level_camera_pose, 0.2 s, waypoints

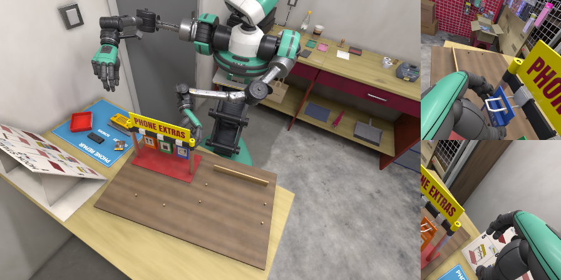R -319 487 667, 0 94 -34, 3 -34 -94, 55, tips 15 12 124, 24 82 125, 7 82 125, -10 40 66, -21 39 60. L -47 648 540, -34 55 -76, -92 -6 38, 48, tips 15 -11 124, 24 -74 125, 6 -74 125, -10 -43 56, -22 -42 51. Base. Camera 808, 6 75 65, 100 -8 0
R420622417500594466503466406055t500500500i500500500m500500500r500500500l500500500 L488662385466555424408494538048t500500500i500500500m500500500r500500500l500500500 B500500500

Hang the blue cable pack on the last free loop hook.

Ri500501500 L488662385465555424408494538053t500503500i500496500m500497500r500501500l501500500
